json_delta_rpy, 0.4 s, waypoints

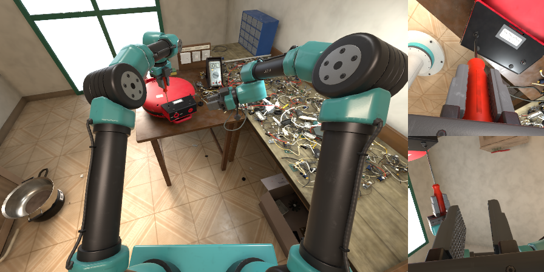R 642 -36 280, 8 92 -38, -100 9 0, 29. L 800 191 282, 1 -1 -100, 77 -64 1, 21. Camera 48 -1 739, 66 -1 -75, -1 -100 0

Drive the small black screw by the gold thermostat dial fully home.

{"right": {"position": {"x": -0.1, "y": 0.0, "z": 0.1}}, "left": {"position": {"x": -1.7, "y": 0.1, "z": 1.5}, "rotation": {"roll": 0.1, "pitch": 0.5, "yaw": 48.0}, "grip": 0.00}}
